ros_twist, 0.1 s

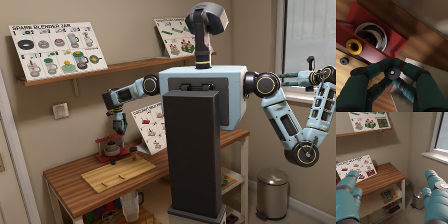R 341 -315 1341, 76 62 -20, 62 -78 -9, 112, tips 19 -66 131, 19 66 131, -19 66 131, -19 -66 131. L 335 668 1008, 0 0 -100, 100 5 0, 0, tips 19 6 130, 19 -8 130, -19 -7 131, -19 9 130. Base. Camera -948 -330 1588, 85 43 -29, 43 -90 -8

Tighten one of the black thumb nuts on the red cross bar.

right_twist: {linear: {x: -0.001, y: 0.004, z: 0.001}, angular: {x: 0.00, y: 0.00, z: 0.00}}
right_gripper: {position: 0.112}
right_thumb: {thumb_x: 0.000, thumb_y: 0.000, thumb_z: 0.000}
right_index: {index_x: 0.000, index_y: 0.000, index_z: 0.000}
right_middle: {middle_x: 0.000, middle_y: 0.000, middle_z: 0.000}
right_ring: {ring_x: 0.000, ring_y: 0.000, ring_z: 0.000}
left_twist: {linear: {x: 0.000, y: 0.000, z: 0.000}, angular: {x: 0.00, y: 0.01, z: -0.98}}
left_gripper: {position: 0.000}
left_thumb: {thumb_x: 0.000, thumb_y: 0.000, thumb_z: 0.000}
left_index: {index_x: 0.000, index_y: 0.000, index_z: 0.000}
left_middle: {middle_x: 0.000, middle_y: 0.000, middle_z: 0.000}
left_ring: {ring_x: 0.000, ring_y: 0.000, ring_z: 0.000}
cmd_vel: {linear: {x: 0.000, y: 0.000}, angular: {z: 0.00}}
